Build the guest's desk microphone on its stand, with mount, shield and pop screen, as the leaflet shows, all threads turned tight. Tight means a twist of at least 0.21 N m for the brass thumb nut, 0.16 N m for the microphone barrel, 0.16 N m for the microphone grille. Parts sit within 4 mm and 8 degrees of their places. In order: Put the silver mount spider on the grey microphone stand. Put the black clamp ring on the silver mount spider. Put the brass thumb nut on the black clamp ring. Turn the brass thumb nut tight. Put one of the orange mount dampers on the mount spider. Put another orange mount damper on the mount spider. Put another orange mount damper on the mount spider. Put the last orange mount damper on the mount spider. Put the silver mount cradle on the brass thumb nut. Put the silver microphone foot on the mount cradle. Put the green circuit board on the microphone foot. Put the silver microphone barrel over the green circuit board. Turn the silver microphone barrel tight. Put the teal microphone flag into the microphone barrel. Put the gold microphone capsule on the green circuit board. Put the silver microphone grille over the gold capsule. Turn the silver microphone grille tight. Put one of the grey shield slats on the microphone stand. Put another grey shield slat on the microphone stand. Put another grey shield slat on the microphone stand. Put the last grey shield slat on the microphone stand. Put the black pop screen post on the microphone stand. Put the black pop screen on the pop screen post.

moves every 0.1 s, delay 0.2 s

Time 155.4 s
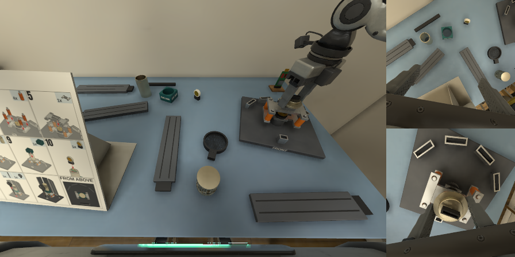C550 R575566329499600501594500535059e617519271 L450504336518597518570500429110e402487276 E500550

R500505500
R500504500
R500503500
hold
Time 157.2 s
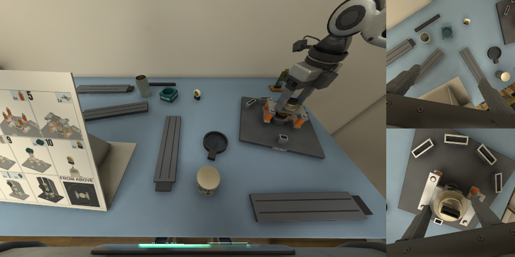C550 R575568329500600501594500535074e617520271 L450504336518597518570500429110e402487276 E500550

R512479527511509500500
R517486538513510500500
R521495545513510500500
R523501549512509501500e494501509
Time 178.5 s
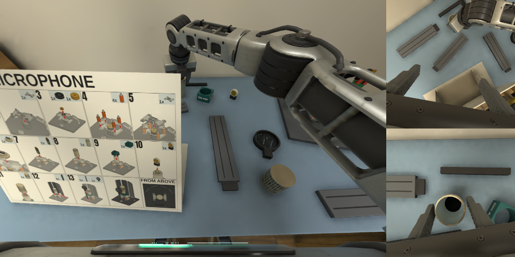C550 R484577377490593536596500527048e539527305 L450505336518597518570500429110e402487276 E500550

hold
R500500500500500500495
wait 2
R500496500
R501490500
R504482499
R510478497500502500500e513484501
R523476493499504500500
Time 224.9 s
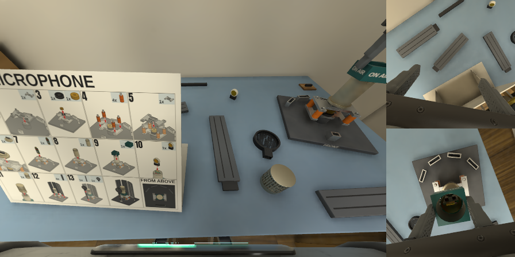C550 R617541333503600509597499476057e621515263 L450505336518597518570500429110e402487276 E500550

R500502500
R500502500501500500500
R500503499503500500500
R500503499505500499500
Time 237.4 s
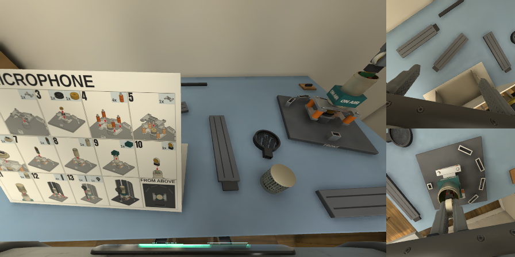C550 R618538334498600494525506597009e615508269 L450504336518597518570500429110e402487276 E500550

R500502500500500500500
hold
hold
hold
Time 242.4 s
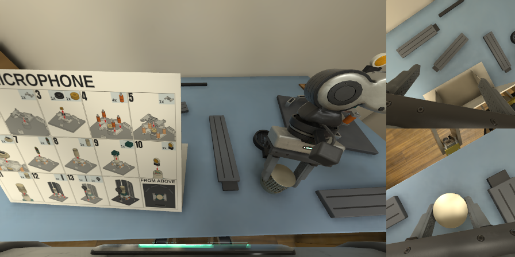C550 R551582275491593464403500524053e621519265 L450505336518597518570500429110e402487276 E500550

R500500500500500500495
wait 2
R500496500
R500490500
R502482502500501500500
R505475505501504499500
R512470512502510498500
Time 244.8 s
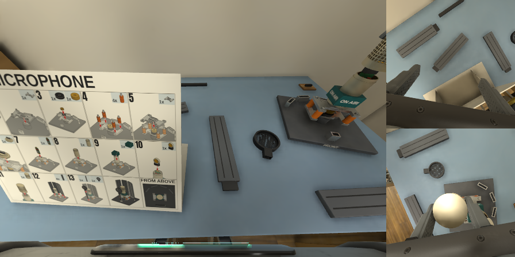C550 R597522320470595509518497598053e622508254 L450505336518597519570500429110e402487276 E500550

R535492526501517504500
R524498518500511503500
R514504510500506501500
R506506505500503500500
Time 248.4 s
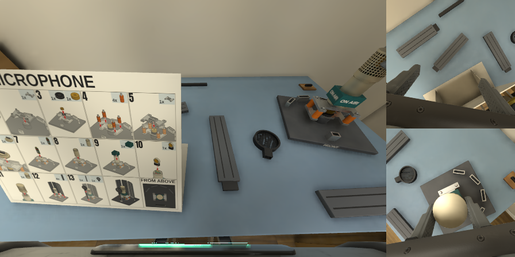C550 R616536333467593518548500588053e623512257 L450505336518597518570500429110e402487276 E500550

hold
hold
R500500500500500500510
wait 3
R500501500500497499500
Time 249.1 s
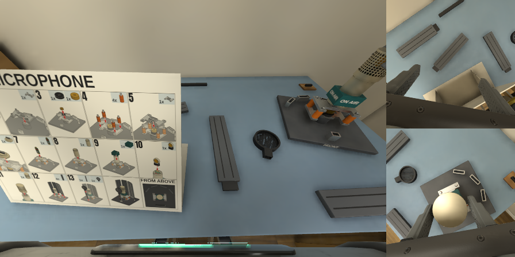C550 R616536333467593518548500588063e623512257 L450505336518597518570500429110e402487276 E500550

R500502499498491496500
R501502499497484493500
R501501500497477492500
R500501499498472492500
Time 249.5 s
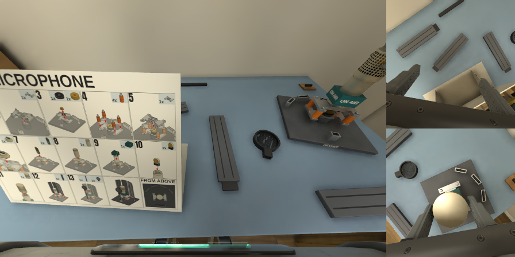C550 R616537333469594514540500592063e622512258 L450505336518597518570500429110e402487276 E500550

R500501499499470492500
R501500499500469491500
R501500499501469491500e495494506
R501501499502469492500
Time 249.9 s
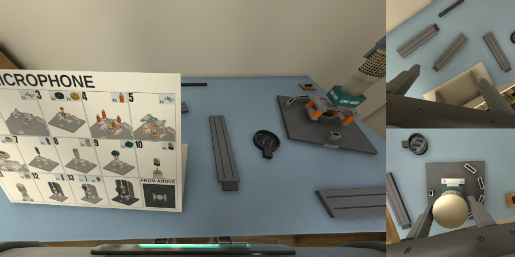C550 R616537332478598500498500600063e618509265 L450505336518597518570500429110e402487276 E500550

R501500500503469492500
R501500500503472492500
R501500500504478492500
R501500500504485494486e503498493
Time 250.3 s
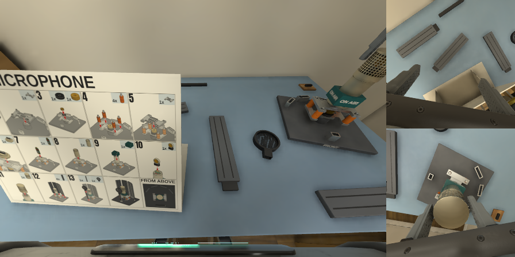C550 R617538332492600496453500588063e617508266 L450505336518597518570500429110e402487276 E500550

R501500500502493497500
hold
hold
R500500500500505500500
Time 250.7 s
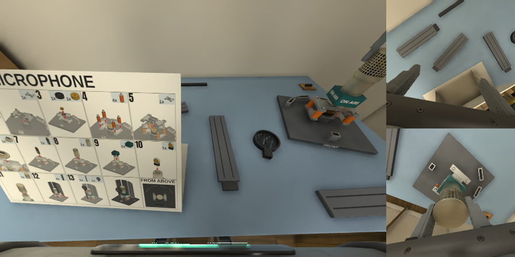C550 R617537332500600500438500578053e618507264 L450505336518597518570500429110e402487276 E500550

R500500500500517500500
R500500500500532500500
R500500500501546500500
R500500500501555500500e500497498
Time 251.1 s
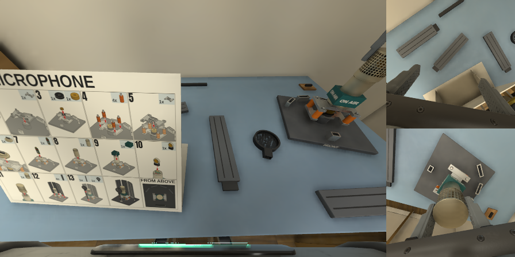C550 R617537332500600500453500588053e618507264 L450505336518597518570500429110e402487276 E500550

R500500501500558500500
R500500501500558500500
R500500500500558500500
R501500500501558499500e501497498
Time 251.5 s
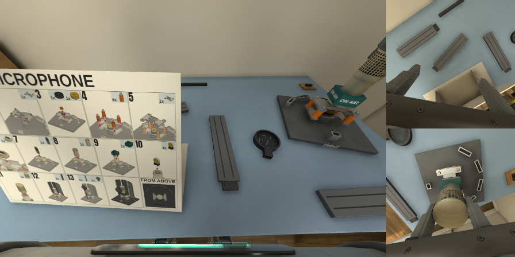C550 R617537332500600500532500595053e617506264 L450504336518597518570500429110e402487276 E500550

R501500500500558499500
R500500500500558499500
R500500500500558499500e499497498
R501500500501558500500
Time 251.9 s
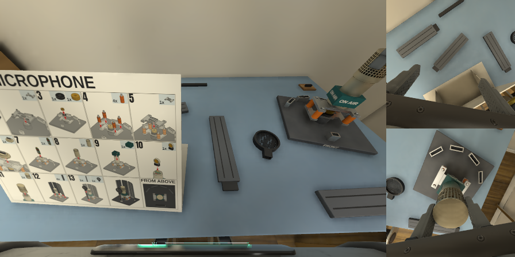C550 R617538332500600500593500537053e618506264 L450505336518597519570500429110e402487276 E500550

R501500500500558499500
R501500500500558499500e499497500
R501500500500559499500
R501500500500559499500
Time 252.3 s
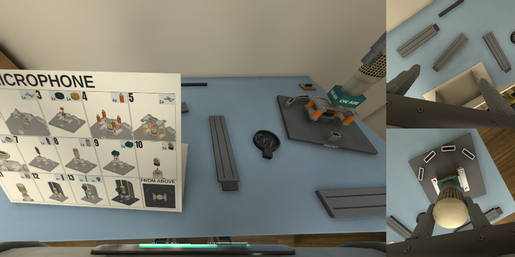C550 R617538332499600500588501452053e617506264 L450505336518597518570500429110e402487276 E500550

R500500499499558500500e499496500
R500500499499554500500
R500500499499544500500
R500500499499530500500
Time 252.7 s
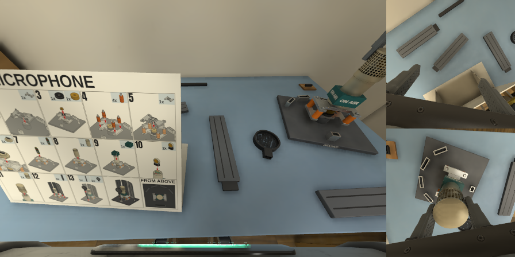C550 R617538332500600501520501402053e617505263 L450505336518597518570500429110e402487276 E500550

R500500499499515500500
hold
hold
R500500500499500500510
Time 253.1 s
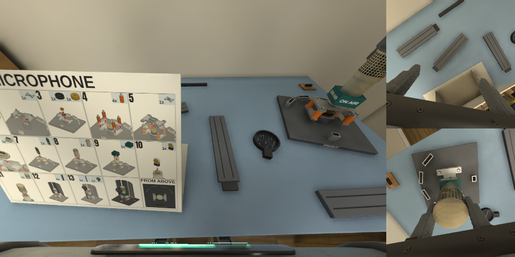C550 R617538332500600501482501402053e617504263 L450505336518597518570500429110e402487276 E500550

hold
hold
hold
R500500500500499500500
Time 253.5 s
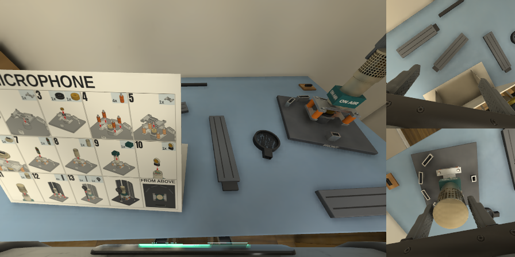C550 R617538332500600500482500402063e617504263 L450505336518597518570500429110e402487276 E500550

R500500500500490500500
R500500500500478500500
R500500500500464500500e500499499
R500501500500453500500
R500500500500448500500
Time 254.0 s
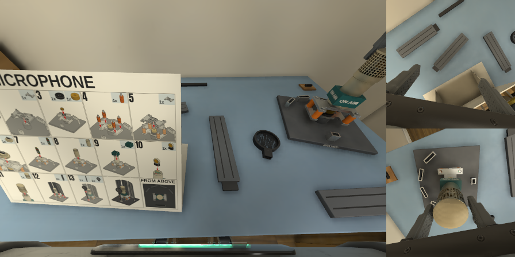C550 R617538332500600500498500400063e617505264 L450505336518597518570500429110e402487276 E500550

R500500500500447500500
R500500500500447500500e500500500
R500500500500447500500
R500499500500447500500
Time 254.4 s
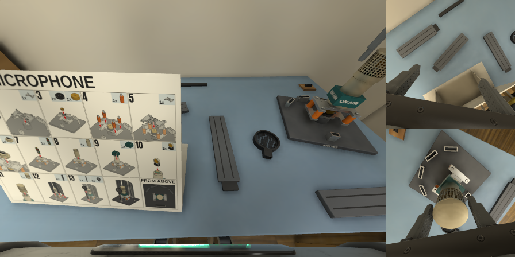C550 R617538332500600500567500426063e617506264 L450505336518597518570500429110e402487276 E500550

R500500500500447500500
R500500500500447500500e500500500
R500500500500447500500
R500500500500447500500
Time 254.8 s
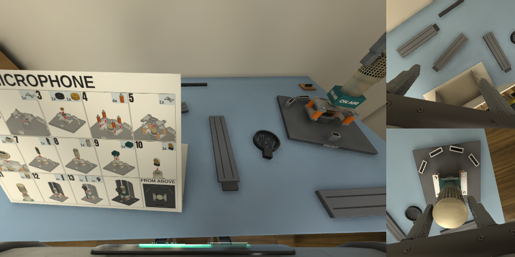C550 R617538332500600500600500496063e618506264 L450505336518597518570500429110e402487276 E500550

R500501500500447500500e500501500
R500500500500447499500
R500499500500447499500
R500500500500446500500
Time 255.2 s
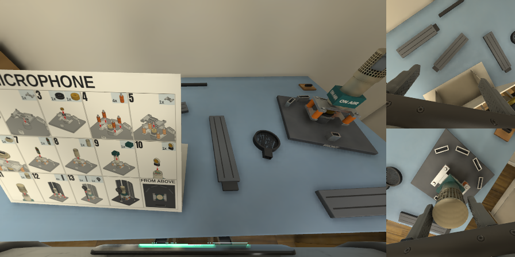C550 R617538332499600500572500569063e618507264 L450505336518597518570500429110e402487276 E500550

R500501500500447500500e500500500
R500500500500447500500
R499499500500447500500
R500500500500455500500
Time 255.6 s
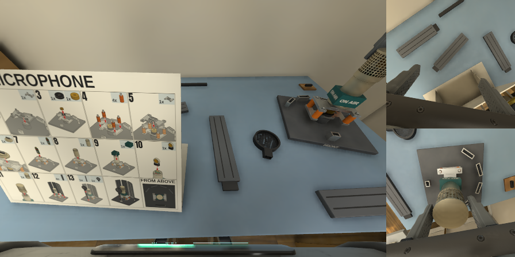C550 R617538332500600500500500600063e618507264 L450505336518597518570500429110e402487276 E500550

R500500500500465500486e500499499
R500500500500480500500
R500500500500493500500
hold
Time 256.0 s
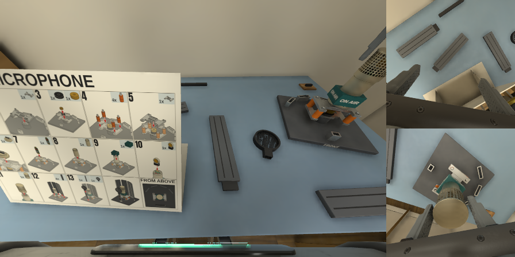C550 R617538332500600500438500578063e618508264 L450504336518597518570500429110e402487276 E500550

hold
R500500500500500500500
R500500500500501500500
R500500500500511500500
R500500500500524500500
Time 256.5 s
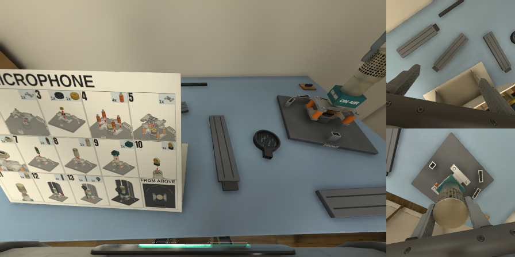C550 R617538332500600500433500574053e618507264 L450505336518597518570500429110e402487276 E500550

R500500500500539500500
R500500500500551500500e500497499
R500500500500556500500
R500500500500557500500
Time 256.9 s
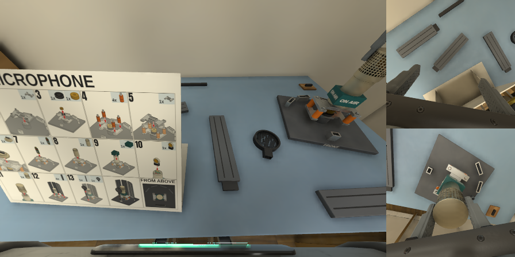C550 R617538332500600500462500592053e618508264 L450505336518597518570500429110e402487276 E500550

R500500500500558500500e499497499
R500500500500558500500
R500500500500558500500
R500500500500558500500
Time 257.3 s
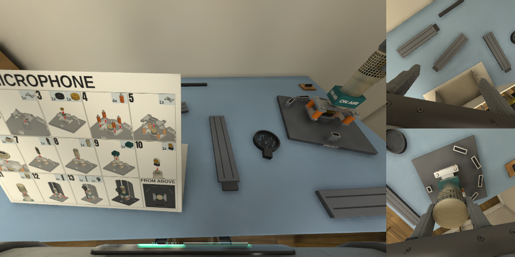C550 R617538332500600500545500589053e618507264 L450505336518597518570500429110e402487276 E500550

R500500500500558500500e500498499
R500500500500558500500
R500500500500558500500e499496499
R500500500500558500500
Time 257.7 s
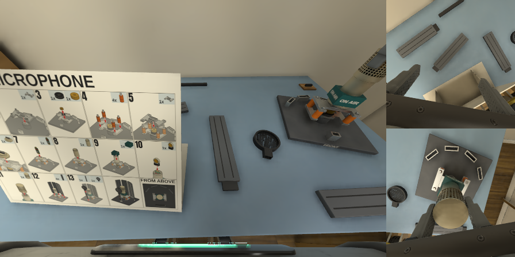C550 R617538332500600500597500523053e618506264 L450505336518597518570500429110e402487276 E500550

R500500500500558500500
R500500500500558500500e499497499
R500500500500558500500
R500500500500557500500
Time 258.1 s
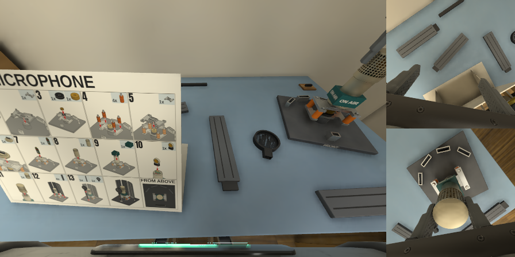C550 R617538332500600500580500440053e617506264 L450505336518597518570500429110e402487276 E500550

R500500500500549500500
R500500499500538500500e500498499
R500500499500523500500
hold
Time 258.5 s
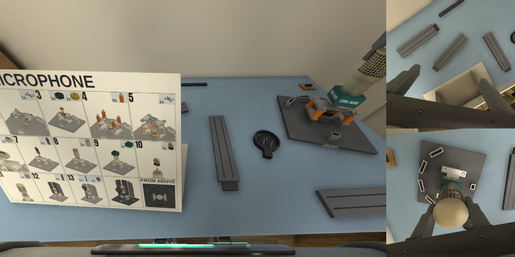C550 R617538332500600500511500401053e617505264 L450505336518597518570500429110e402487276 E500550

hold
R500500500500500500510
hold
hold
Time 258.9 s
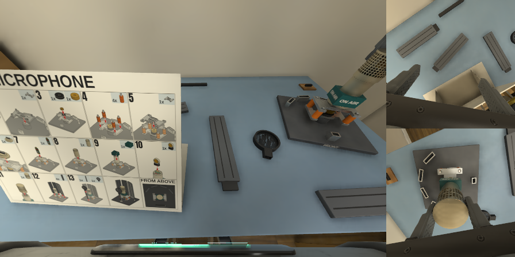C550 R617538332500600500491500400053e617504263 L450505336518597518570500429110e402487276 E500550

hold
R500500500499499500500
R500500500499489500500
R500500500500476500500
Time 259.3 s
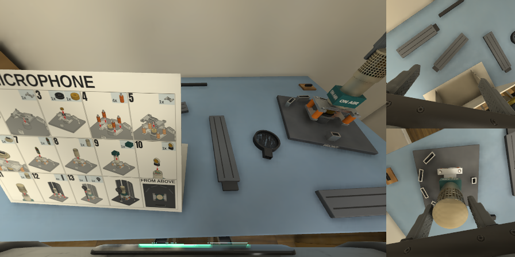C550 R617538332500600500490500400063e617504263 L450505336518597518570500429110e402487276 E500550

R500500500500461500500e500500499
R500500500500449500500
R500500500500444500500
R501500500500442500500e501502500
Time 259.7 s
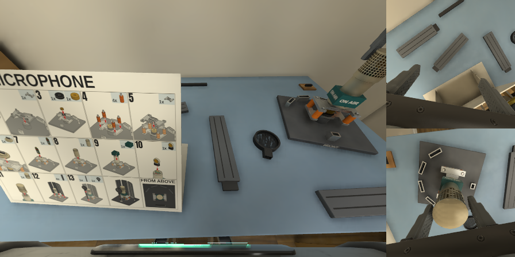C550 R617538332500600500525500403063e617504263 L450505336518597518570500429110e402487276 E500550

R500500500500442500500
R500500500500442500500
R500501500500442500500e500501500
R500500500500442500500
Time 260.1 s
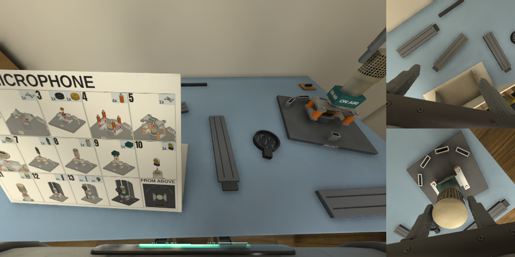C550 R617538332500600500590500456063e618506263 L450505336518597519570500429110e402487276 E500550

R500499500500442500500
R500500500500443500500e500500501
R500501500500443500500
R499500500500442500500
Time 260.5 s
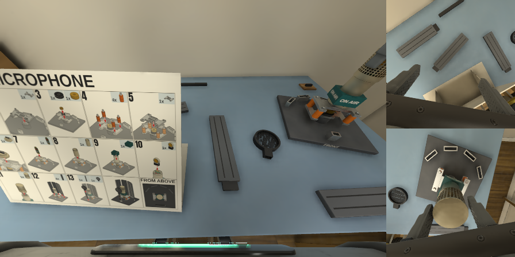C550 R617538332500600501591500541063e618506264 L450504336518597518570500429110e402487276 E500550

R500500500500442499500
R501500500500442499500e500499500
R500500500500442500500
R500500500500443500500
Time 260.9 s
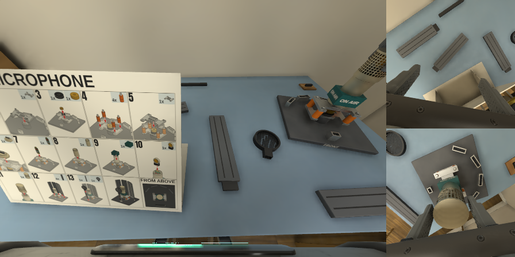C550 R617538332500600500528500596063e618507264 L450504336518597518570500429110e402487276 E500550

R500500500500451500500
R500500500500462500486
R500500500500478500500
R500500500500492500500
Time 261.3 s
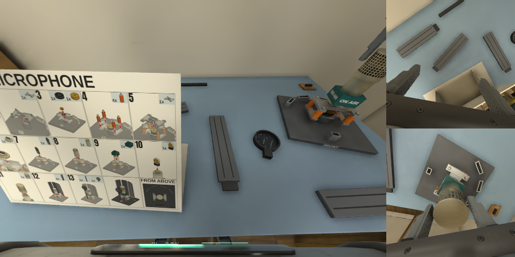C550 R617538332500600500449500586063e618508264 L450505336518597518570500429110e402487276 E500550

hold
R500500500500501500500
R500500500500511500500e499496499
R500500500500524500500
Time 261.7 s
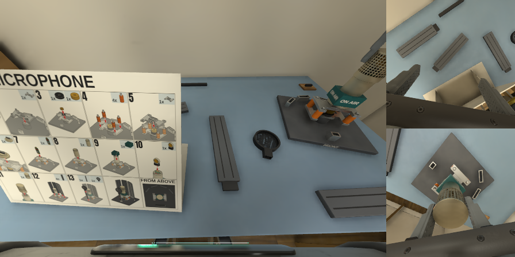C550 R617538332500600500433500574053e618508265 L450505336518597518570500429110e402487276 E500550

R500500500500539500500
R500500500500551500500
R500500500500556500500e500497499
R500500500500558500500
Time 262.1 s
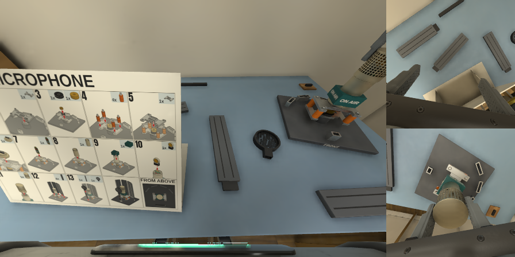C550 R617538332500600500462500592053e618507264 L450504336518597518570500429110e402487276 E500550

R500500500500558500500
R500500500500558500500e500499499
R500500500500558500500
R500500500500558500500e499497499
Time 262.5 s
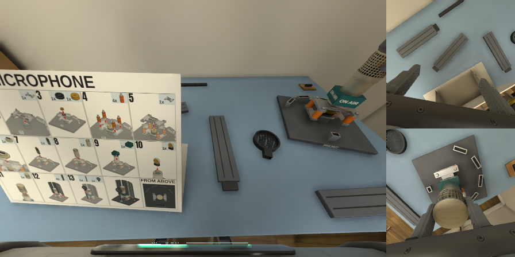C550 R617538332500600500545500589053e618507264 L450505336518597518570500429110e402487276 E500550

R501500500500558500500
R501500500500558500500
R500500500500558500500e500498499
R500500500500558499500
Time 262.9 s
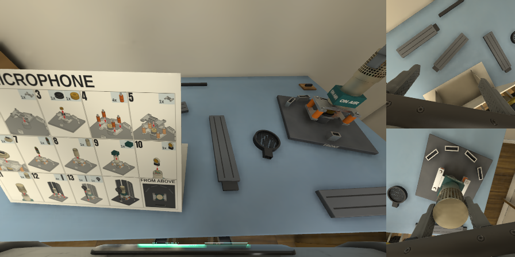C550 R617538332500600500597500523053e618506264 L450505336518597518570500429110e402487276 E500550

R500500500499558499500e498495499
R500500500500558500500
R501500499500558500500
R501501499500557500500
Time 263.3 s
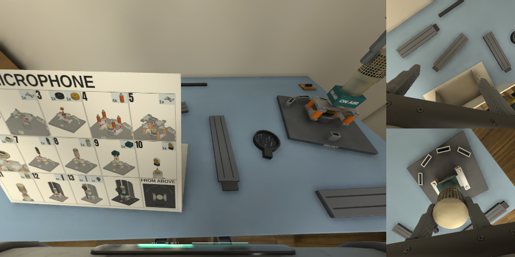C550 R617538332500600500580500440053e617505263 L450505336518597518570500429110e402487276 E500550

R500500500499549500500e498496500
R500500500499538500500
R500500500500522500500
R500500499500508500500
